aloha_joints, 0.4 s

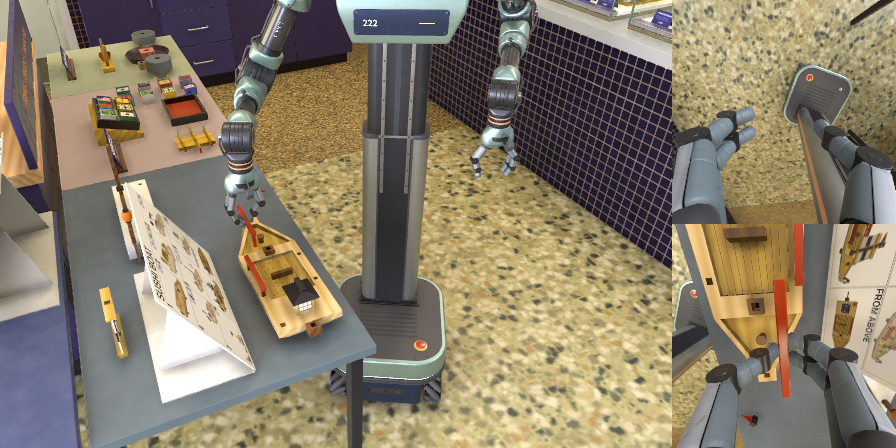R joints -11 28 103 25 -90 65, 365 -379 158, 2 -4 -100, 51 -86 4, 5, tips 0 -12 145, 12 10 146, -12 10 147. L joints -61 17 135 7 -72 119, 101 276 166, 0 2 -100, 28 -96 -2, 64, tips 0 41 145, 12 -40 146, -12 -40 146. Torso joints 928. Base. Camera 1543 -3 1024, -80 -10 -59, -10 99 -2
[-1.072, 0.293, 2.348, 0.128, -1.264, 2.073, 0.51, 0.000, 0.041, 0.145, 0.012, -0.040, 0.146, -0.012, -0.040, 0.146, -0.194, 0.495, 1.803, 0.444, -1.566, 1.143, 0.04, 0.000, -0.012, 0.145, 0.012, 0.010, 0.146, -0.012, 0.010, 0.147, 0.928, 0.000, 0.000, 0.000]

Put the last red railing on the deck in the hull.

[-1.071, 0.294, 2.347, 0.129, -1.264, 2.073, 0.51, 0.000, 0.042, 0.145, 0.012, -0.040, 0.146, -0.012, -0.040, 0.146, -0.067, 0.105, 1.762, 0.058, -1.676, 1.040, 0.00, 0.000, 0.010, 0.133, 0.012, -0.007, 0.138, -0.012, -0.008, 0.138, 0.928, 0.000, 0.000, 0.000]
